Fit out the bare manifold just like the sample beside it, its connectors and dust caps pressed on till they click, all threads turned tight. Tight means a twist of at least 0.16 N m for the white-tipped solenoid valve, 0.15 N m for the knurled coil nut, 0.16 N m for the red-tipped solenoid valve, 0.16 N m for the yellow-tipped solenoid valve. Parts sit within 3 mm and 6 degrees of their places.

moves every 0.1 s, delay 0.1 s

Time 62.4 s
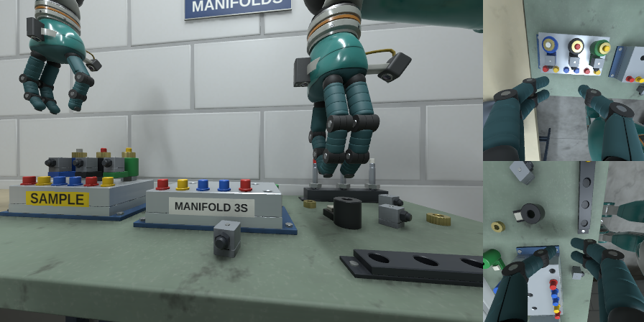C500 R535499295500600501490501401021t500480645i512519647m488519647e607454280 L410470325501600500600499491044t500532646i512470647m488470647e376442266 E506500

R551506477e546501457
R550505478e543500452
R547505479e538499449
R538508483e528496454
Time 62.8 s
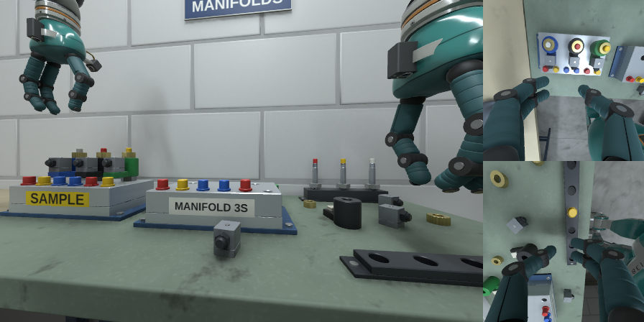C500 R557502285500600500490500401021t500480645i512519647m488519647e626455259 L410470325501600500600499491044t500532646i512470647m488470647e376442266 E506500

R524514489
R512517495
R504517499
R501513500
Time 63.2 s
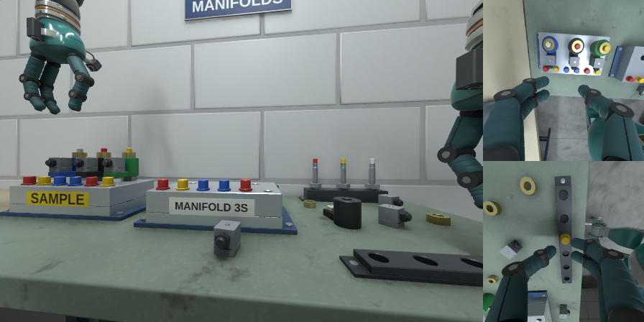C500 R564508282500600500490500400021t500480645i512519647m488519647e631455250 L410470325500600500600500491044t500532646i512470647m488470647e376442266 E506500

R500506500
hold
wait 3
R500506500
R499512499t500504500i500495500m500495500
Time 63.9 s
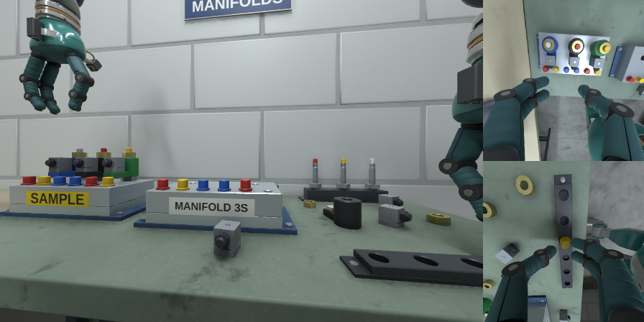C500 R564510282500600500490500400021t500480645i512519647m488519647e631456250 L410470325500600500600500491044t500532646i512470647m488470647e376442266 E506500

R499514499t500505500
R500512500t500505500i500495500m500494500
R500508500t500505500i500494500m500494500
Rt500505500i500495500m500494500
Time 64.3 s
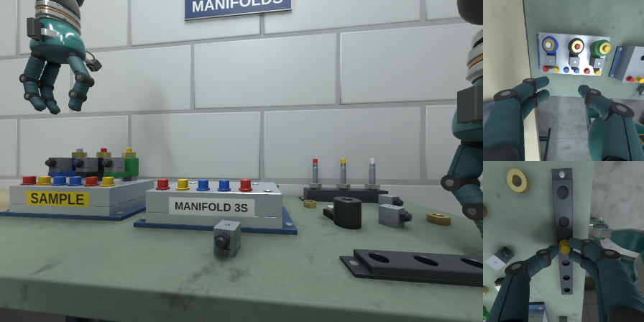C500 R564516282500600500490500400011t500485645i512514647m488514647e631458250 L410470325500600500600500491044t500532646i512470647m488470647e376442266 E506500

Rt500505500i500494500m500494500
Rt500501499i500498499m500498499
Rt500504498i500496498m500496498
Rt500508496i500494497m500494497
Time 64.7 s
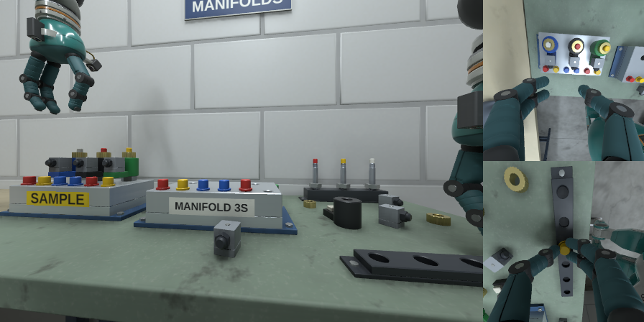C500 R564516282500600500490500400007t500487646i512511647m488511647e631458250 L410470325500600500600500491044t500532646i512470647m488470647e376442266 E506500

Rt500510496m500493497
R500499500i500493497
R500494500
R500489501t500508497m500492497
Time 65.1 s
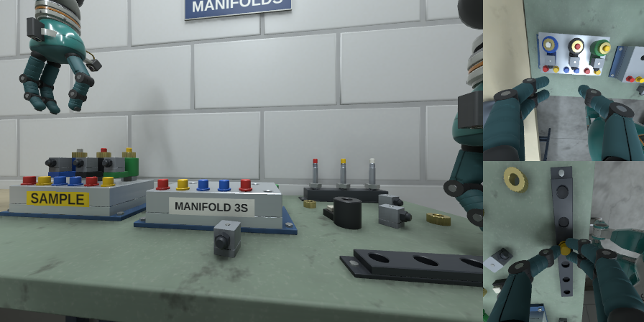C500 R564515282500600500490500400005t500488645i512511647m488511647e631458250 L410470325500600500600500491044t500532646i512470647m488470647e376442266 E506500

R500488501
R500489500
R500493499
hold
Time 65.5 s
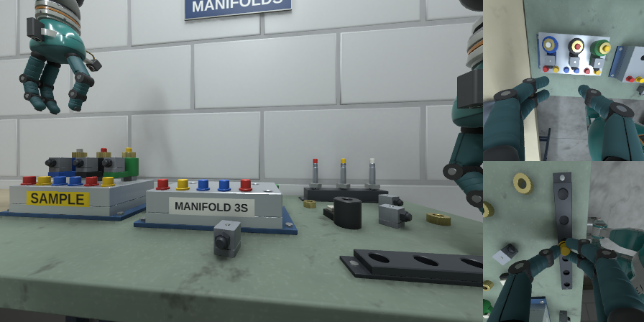C500 R564510282500600500490500401005t500488645i512511647m488511647e631456250 L410470325500600500600500491044t500532646i512470647m488470647e376442266 E506500

hold
R500500500
R499500501t500511495i500491496m500491496
R493498504t500519491i500484493m500484493
R484495508t500525486i500479490m500479489
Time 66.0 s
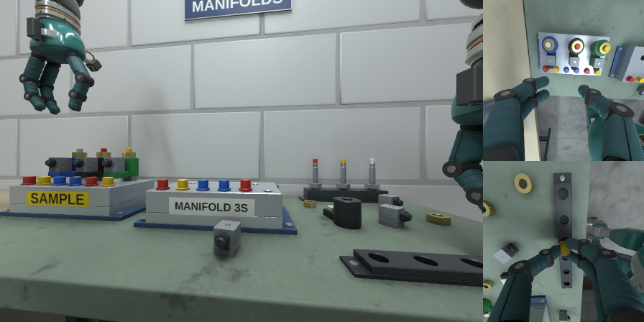C500 R563510282500600500490500401005t500488645i512511647m488510647e631456250 L410470325500600500600500491044t500532646i512470647m488470647e376442266 E506500

R470490515m500479489
R458486521i500478489m500479489e467502550
R450484525e457498553
R447483526e452495549
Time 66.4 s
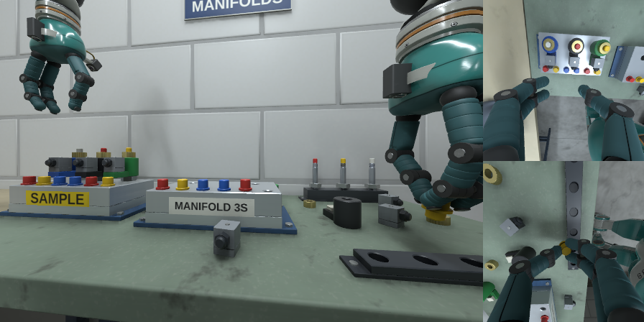C500 R546504291500600500490500401003t500490644i512511647m488510646e617457272 L410470325500600500600500491044t500532646i512470647m488470647e376442266 E506500

R446483526e449493543
R447484526e447492536
R448484526e448491529
R453486523
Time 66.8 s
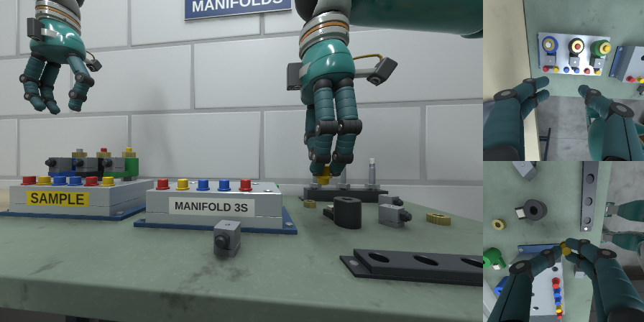C500 R525498301500600499490500401003t500490644i512511647m488510646e599455285 L410470325500600500600500491044t500532646i512470647m488470647e376442266 E506500

R465494517
R478504511
R490511506
R497515502
